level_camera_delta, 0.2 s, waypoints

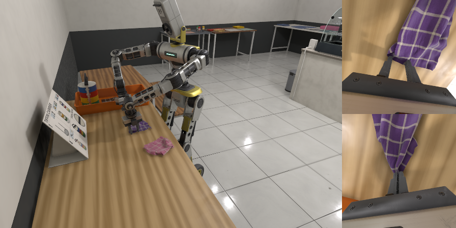R -320 732 1376, 16 97 -19, -68 -3 -73, 2. L -233 744 1152, 4 99 15, 88 -11 46, 36. Base. Camera 760, 0 48 88, 100 0 0

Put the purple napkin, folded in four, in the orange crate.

R500500500500500500502 L497501498500500501501 B500500500
